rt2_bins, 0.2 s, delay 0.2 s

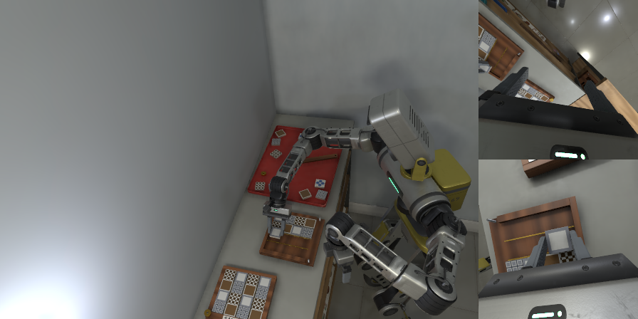R 545 -110 64, 26 43 -87, 85 -52 0, 44. L 401 221 298, 0 0 -100, 0 100 0, 110. Base. Camera 649 830 1466, -2 -71 -71, -97 19 -16

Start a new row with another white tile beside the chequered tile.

0 128 128 115 138 122 128 174 128 128 128 128 128 128 0 128 128 128
